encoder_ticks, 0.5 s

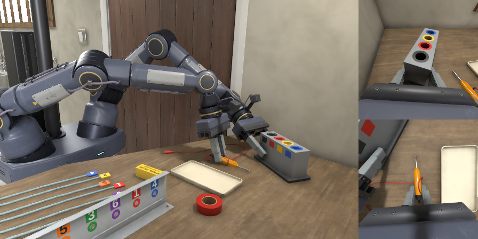R joints -32 77 12 32 139 -71 46, 641 145 22, 31 -1 -95, -2 -100 0, 17. L joints -8 55 -37 74 102 35 67, 749 257 32, 81 -30 -50, -35 -94 0, 58. Torso joints 436. Camera 991 -543 367, -57 77 -29, 80 60 2
1683,2926,2183,2416,3634,1236,2575,17,1959,2670,1628,2889,3208,2450,2805,58,436

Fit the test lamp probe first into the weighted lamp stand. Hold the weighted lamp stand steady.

1689,2920,2202,2381,3657,1207,2603,7,1959,2670,1629,2890,3209,2448,2805,47,436
